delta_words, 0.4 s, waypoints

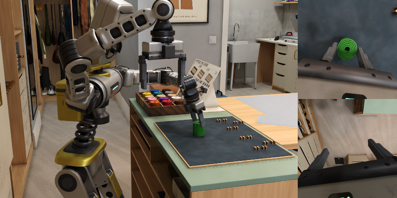R 39 211 1028, 0 100 0, 90 0 43, 110. L 232 528 1622, 27 95 13, 43 0 -90, 54. Base. Camera 602, 0 24 97, 100 1 0

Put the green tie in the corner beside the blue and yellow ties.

R right 0 L left 13 up 66 away 32 ccw 2 close 3 B500500500
